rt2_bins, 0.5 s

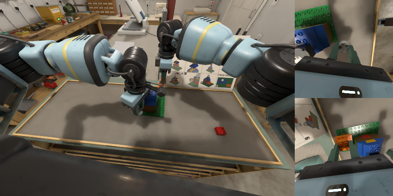R 604 4 122, 0 0 -100, -100 -5 0, 31. L 415 91 94, 0 1 -100, -93 37 1, 30. Base. Head 10 49. Camera 186 14 441, 65 11 -75, 17 -99 0

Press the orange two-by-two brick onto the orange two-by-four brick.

0 130 131 125 128 128 124 255 128 128 128 128 128 128 255 128 128 128 128 128
